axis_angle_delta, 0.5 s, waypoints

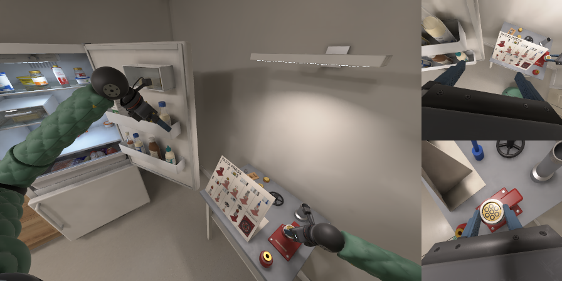R 559 -305 944, 47 20 -86, 38 -92 0, 49. L 617 321 1437, 52 -28 -81, -56 -82 -8, 110. Base. Camera 147 18 1685, 83 16 -54, 19 -98 0

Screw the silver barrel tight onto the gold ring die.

right position: 0.0 0.0 0.0; rotation: -0.06 0.99 -0.11 0.2; gripper: 7.6
left position: 0.1 0.0 0.0; rotation: 0.94 0.34 0.04 0.1
base: 0.0 0.0 0.0
